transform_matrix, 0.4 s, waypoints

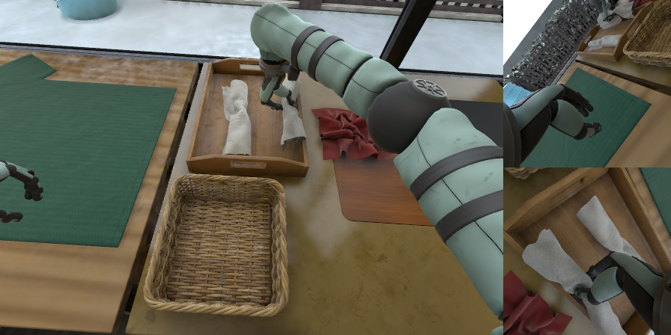R 677 -187 79, -2 -71 -70, 16 69 -71, 0, tips 13 26 104, 19 38 104, 4 39 105. L 434 294 137, 0 0 -100, -93 37 0, 22, tips 13 -22 104, 18 -57 105, 4 -56 105. Base. Head -9 39. Camera 214 -11 490, 57 -12 -81, -14 -99 4
right matrix: -0.987 0.156 -0.020 0.677 0.124 0.690 -0.713 -0.187 -0.098 -0.707 -0.701 0.079; gripper: 0.000; thumb: 0.013 0.026 0.104; index: 0.019 0.038 0.104; middle: 0.004 0.039 0.105
left matrix: -0.366 -0.931 -0.001 0.434 -0.931 0.366 -0.004 0.294 0.004 -0.001 -1.000 0.137; gripper: 0.022; thumb: 0.013 -0.022 0.104; index: 0.018 -0.057 0.105; middle: 0.004 -0.056 0.105
base: 0.000 0.000 0.000
head: -0.150 0.681

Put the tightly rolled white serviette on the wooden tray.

right matrix: -0.987 0.157 -0.019 0.677 0.124 0.691 -0.712 -0.187 -0.099 -0.706 -0.702 0.064; thumb: 0.014 0.039 0.100; index: 0.016 0.031 0.101; middle: 0.004 0.036 0.103
left matrix: -0.352 -0.936 0.001 0.434 -0.936 0.352 -0.003 0.294 0.003 -0.002 -1.000 0.137; thumb: 0.012 -0.022 0.104; middle: 0.004 -0.057 0.105
